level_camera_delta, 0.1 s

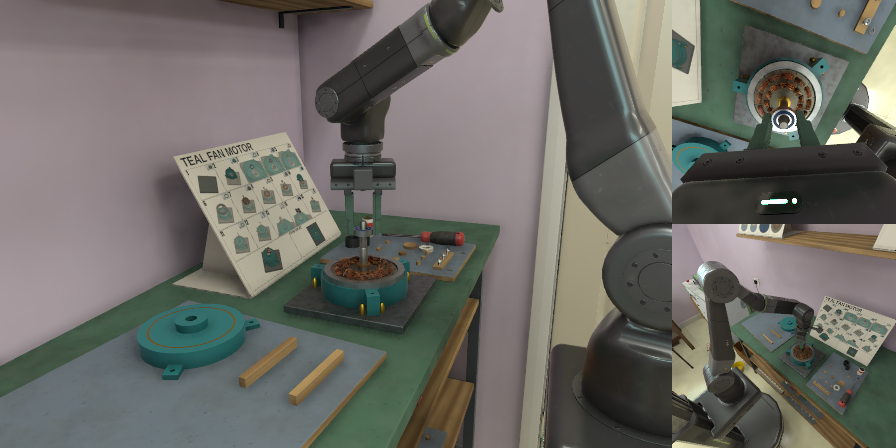R 42 264 876, -1 100 0, 100 1 -5, 34. Base. Camera 403, -1 28 96, 100 3 0

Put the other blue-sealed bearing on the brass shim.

R500517500500500500466 B500500500
